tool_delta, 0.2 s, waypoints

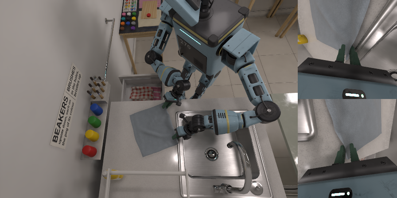R -5 1041 459, -54 79 -29, -78 -60 -17, 16. L 49 1036 247, -56 81 -15, 80 58 17, 15. Base. Camera 1975, -10 89 45, 99 11 0

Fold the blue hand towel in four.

R500500497500501501505 L500499497500500500505 B500500500
